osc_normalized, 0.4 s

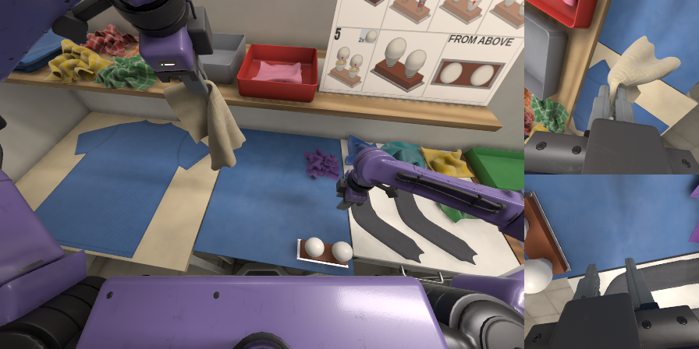R 368 -275 138, 0 0 -100, 98 -20 0, 36. L 422 113 523, 46 3 -89, -88 -8 -46, 10. Base. Head 0 57. Camera 119 0 695, 54 0 -84, 0 -100 0

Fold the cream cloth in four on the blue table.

[0.000, 0.000, 0.000, 0.000, 0.000, 0.000, 0.23, 0.227, -0.272, 0.292, 0.005, -0.299, -0.155, 0.85, 0.000, 0.000, 0.000, 0.000, 0.000]
